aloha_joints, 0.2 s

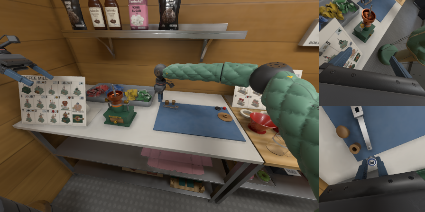R joints 100 10 -101 83 -80 82 -12, 806 163 71, 0 0 -100, -99 12 0, 26. L joints 91 105 -67 109 138 -92 -47, 470 635 312, 19 -67 -72, -89 -42 15, 110. Torso joints 481. Camera 146 26 487, 80 18 -58, 22 -98 0
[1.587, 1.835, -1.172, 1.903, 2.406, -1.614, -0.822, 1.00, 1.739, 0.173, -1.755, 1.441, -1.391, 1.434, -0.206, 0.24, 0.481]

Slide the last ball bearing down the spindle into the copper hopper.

[1.587, 1.834, -1.171, 1.902, 2.405, -1.614, -0.821, 1.00, 1.778, 0.175, -1.736, 1.519, -1.365, 1.450, -0.289, 0.15, 0.481]
